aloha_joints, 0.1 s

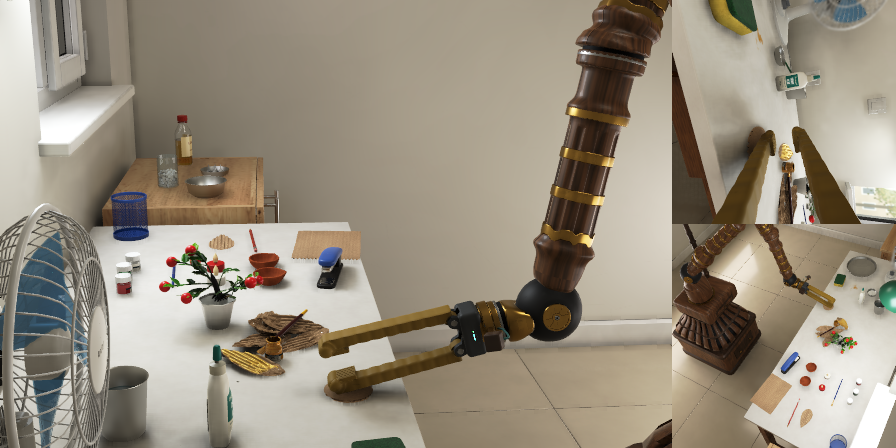R joints -23 44 123 27 -64 84, 964 264 47, 97 -3 -25, 25 -1 97, 34. Camera 1063 1438 598, -8 -96 -28, -100 8 0
[-0.407, 0.774, 2.145, 0.476, -1.117, 1.468, 0.24]

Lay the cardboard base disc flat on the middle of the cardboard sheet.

[-0.410, 0.762, 2.198, 0.460, -1.143, 1.487, 0.25]
